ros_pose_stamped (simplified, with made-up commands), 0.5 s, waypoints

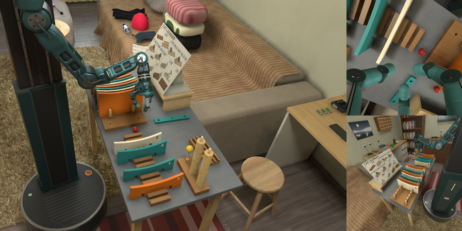R 223 423 1016, 2 -1 -100, -98 18 -2, 34, tips 0 -26 153, 21 12 152, -22 13 153. Base. Camera 1235 -179 2014, -59 47 -66, 53 84 11
pose: {position: {x: 0.2228, y: 0.4229, z: 1.0163}, orientation: {x: -0.640, y: 0.769, z: -0.010, w: 0.002}}
gripper: {position: 0.0336}
thumb: {thumb_x: 0.0000, thumb_y: -0.0256, thumb_z: 0.1526}
index: {index_x: 0.0213, index_y: 0.0123, index_z: 0.1523}
middle: {middle_x: -0.0218, middle_y: 0.0126, middle_z: 0.1525}
base: {forward: 0.0000, left: 0.0000, turn_left: 0.000}

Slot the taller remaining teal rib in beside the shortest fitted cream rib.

pose: {position: {x: 0.2358, y: 0.4161, z: 1.0157}, orientation: {x: -0.639, y: 0.769, z: -0.002, w: -0.001}}
gripper: {position: 0.0338}
thumb: {thumb_x: 0.0000, thumb_y: -0.0259, thumb_z: 0.1526}
index: {index_x: 0.0215, index_y: 0.0127, index_z: 0.1524}
middle: {middle_x: -0.0218, middle_y: 0.0127, middle_z: 0.1525}
base: {forward: 0.0411, left: -0.0003, turn_left: -0.005}
